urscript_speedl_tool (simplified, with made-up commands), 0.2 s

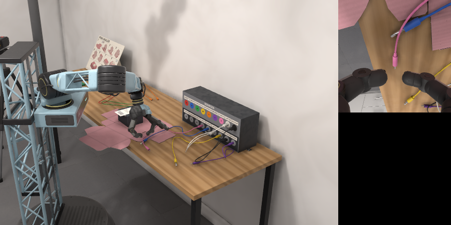R -132 1038 1940, 18 96 -22, 88 -5 48, 22, tips 0 -24 158, 30 124 157, 0 22 160, -30 125 157. Base. Camera 1112, 0 42 91, 100 0 0

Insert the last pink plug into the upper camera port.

speedl(in_tool([-0.003, 0.003, 0.044, -0.01, 0.00, -0.02]), a=5)
rq_move(218)
set_thumb([0.000, 0.000, 0.000])
set_index([0.000, 0.000, 0.000])
set_middle([0.000, 0.000, 0.000])
set_ring([0.000, 0.000, 0.000])
set_base([0.000, 0.000, 0.00])
